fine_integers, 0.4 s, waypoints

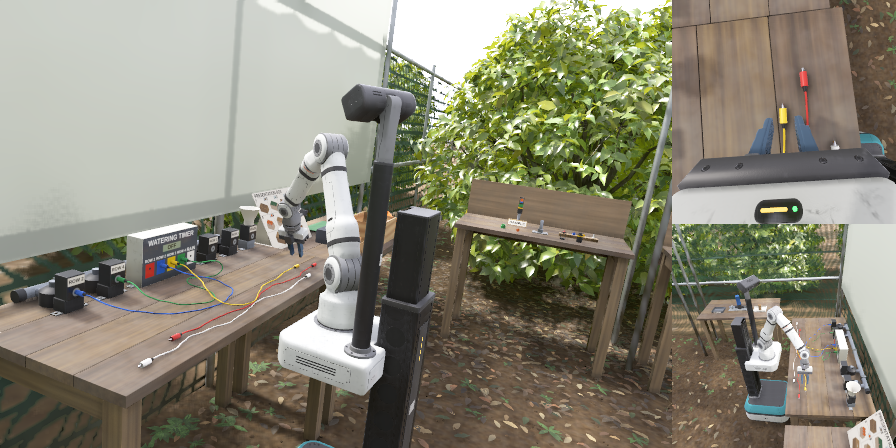R 440 -351 69, 2 -43 -90, -100 -4 0, 30. Base. Camera -535 1355 620, 42 -88 -21, -89 -45 11
43959,-35124,6903,20174,-19317,4596,3016,0,0,0

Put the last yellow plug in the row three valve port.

44230,-36301,1274,19964,-19500,4553,3016,19,0,0
